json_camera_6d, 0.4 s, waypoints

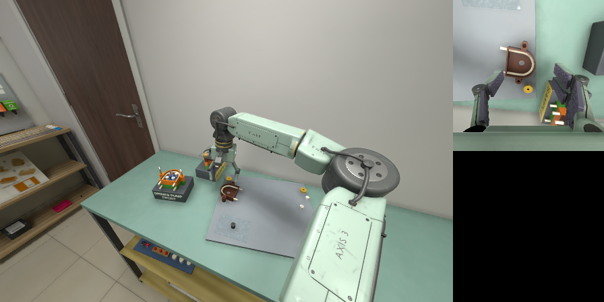R -9 105 619, 0 86 52, -97 -13 21, 86. Base. Camera 1314, 0 -86 -52
{"arm": {"position": [-0.009, 0.105, 0.619], "rotation": [-0.248, 0.501, -0.830, -0.969, -0.131, 0.210], "gripper": 0.086}, "base": [0.000, 0.000, 0.000]}

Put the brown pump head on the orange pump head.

{"arm": {"position": [0.009, 0.148, 0.645], "rotation": [-0.432, 0.469, -0.770, -0.902, -0.221, 0.371], "gripper": 0.086}, "base": [0.000, 0.000, 0.000]}
